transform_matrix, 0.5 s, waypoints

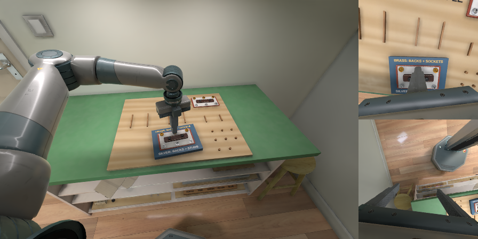R 346 -493 318, 0 0 -100, 0 100 0, 128. L 549 133 53, 0 0 -100, 58 -82 0, 0. Base. Head 12 44. Camera 131 16 544, 70 16 -70, 22 -98 0
right matrix: -1.000 0.000 -0.001 0.346 0.000 1.000 0.002 -0.493 0.001 0.002 -1.000 0.318; gripper: 0.128
left matrix: 0.816 0.577 0.001 0.549 0.577 -0.816 0.002 0.133 0.002 -0.001 -1.000 0.053; gripper: 0.000
base: 0.000 0.000 0.000
head: 0.217 0.773

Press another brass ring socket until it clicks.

right matrix: -1.000 0.000 -0.001 0.347 0.000 1.000 0.001 -0.493 0.001 0.001 -1.000 0.318
left matrix: 0.816 0.577 0.000 0.573 0.577 -0.816 0.001 0.081 0.000 -0.001 -1.000 0.059
